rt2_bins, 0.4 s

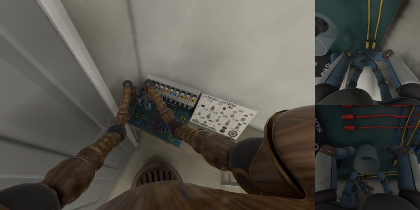R 760 -27 70, 8 11 -99, -15 98 10, 107, tips 0 -63 179, 63 0 179, 0 63 179, -63 0 179. L 876 64 74, 34 -16 -93, -29 92 -27, 19, tips 0 19 179, 19 0 179, 0 -19 179, -19 0 178. Base. Head -10 54. Camera 110 -13 945, 57 -11 -82, -18 -98 0

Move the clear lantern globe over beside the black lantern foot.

0 128 128 119 130 128 130 134 128 133 127 123 128 128 128 124 128 132 128 128 128 128 128 128 128 128 230 128 128 128 128 128 128 128 128 128 128 128 128 128 128 128 128 128
